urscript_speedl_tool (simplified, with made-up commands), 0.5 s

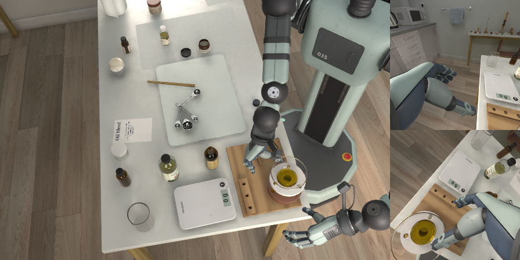R 144 1014 475, 55 83 -15, -84 55 -3, 81, tips 12 -9 104, 20 88 105, 5 88 105, -9 34 56. L 203 978 288, -54 69 49, 67 0 74, 73, tips 12 3 105, 18 -82 106, 3 -82 106, -10 -82 103. Base. Camera 1196, -6 86 51, 100 7 0

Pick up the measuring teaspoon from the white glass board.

right: speedl(in_tool([-0.083, 0.048, -0.038, -0.03, -0.31, -0.48]), a=5)
right: rq_move(108)
right: set_thumb([0.000, 0.035, 0.001])
right: set_index([0.000, -0.036, 0.000])
right: set_middle([0.000, -0.034, 0.000])
right: set_ring([0.000, 0.000, 0.000])
left: speedl(in_tool([0.026, 0.013, 0.037, 0.03, 0.00, -0.04]), a=5)
left: rq_move(68)
left: set_thumb([0.001, -0.018, 0.002])
left: set_index([0.000, 0.010, 0.002])
left: set_middle([0.001, 0.005, 0.000])
left: set_ring([0.000, -0.001, -0.002])
set_base([0.000, 0.000, 0.000])
